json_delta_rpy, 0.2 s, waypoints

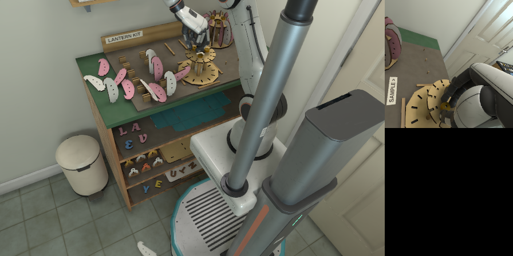R 597 -64 1011, 1 -1 -100, -62 -78 0, 14, tips 21 49 176, 34 85 178, 9 85 177, -14 58 82, -30 58 75. Base. Camera -336 526 1699, 55 -37 -75, -49 -87 7

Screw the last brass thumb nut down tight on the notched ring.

{"arm": {"position": {"x": 1.0, "y": -0.3, "z": -1.0}, "rotation": {"roll": 0.4, "pitch": 0.5, "yaw": -27.0}, "grip": 0.00, "thumb": {"thumb_x": 1.0, "thumb_y": 5.0, "thumb_z": -1.0}, "index": {"index_x": -1.0, "index_y": -3.0, "index_z": -1.0}, "middle": {"middle_x": 0.0, "middle_y": -2.0, "middle_z": -1.0}, "ring": {"ring_x": -0.1, "ring_y": 0.3, "ring_z": -0.8}, "little": {"little_x": 0.0, "little_y": 0.0, "little_z": -1.0}}, "base": {"forward": 0.1, "left": -0.1, "turn_left": 0.0}}
